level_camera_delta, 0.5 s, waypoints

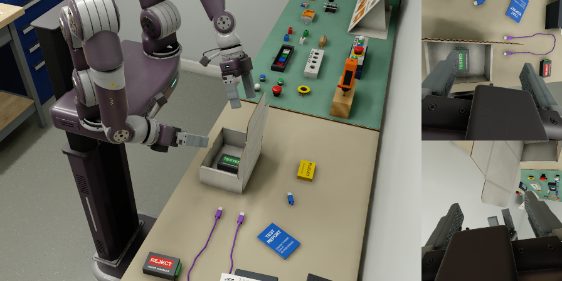R -52 772 876, 77 51 38, -60 39 70, 94. L 93 746 1020, 25 87 -42, -47 -27 -84, 94. Base. Camera 1059, 0 66 75, 100 0 0

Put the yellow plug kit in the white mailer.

R500500500 L575511464507508506500 B500500500
